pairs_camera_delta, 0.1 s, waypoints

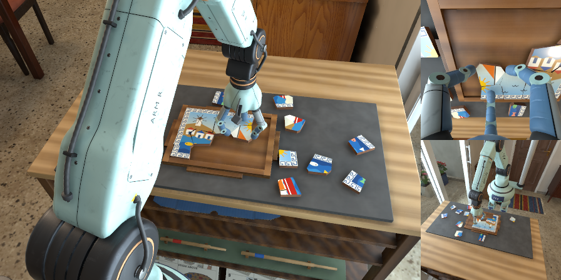R 82 -33 917, 5 67 74, -74 -47 47, 61, tips 0 -39 147, 33 20 146, -33 19 146. Base. Camera 718, -5 -66 -75

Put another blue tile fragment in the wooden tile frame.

position x=+23 y=-20 z=-13 rotation rx=-0.2 ry=-3.2 rz=-3.6 grip=+3 thumb thumb_x=+0 thumb_y=-1 thumb_z=+0 index index_x=+2 index_y=+1 index_z=+0 middle middle_x=-2 middle_y=+1 middle_z=+0 | base forward=+0 left=+0 turn_left=+0.0
